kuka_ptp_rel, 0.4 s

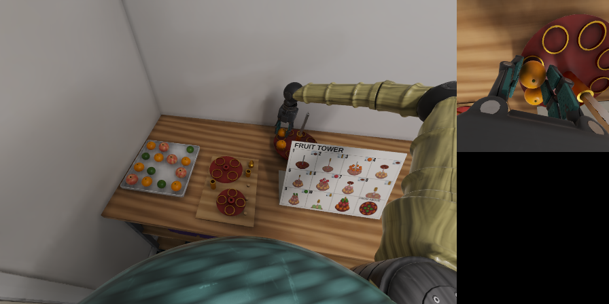R joints 95 56 62 85 95 67 72, 796 -464 107, -1 0 -100, -70 -72 1, 45. Torso joints 773. Base. Head -13 50. Camera 126 -18 817, 63 -14 -76, -22 -98 0

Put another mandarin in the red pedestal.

PTP_REL {A1 -0.39, A2 -0.15, A3 -0.15, A4 -0.30, A5 -0.03, A6 -0.48, A7 -0.12}
GRIP(40.6)
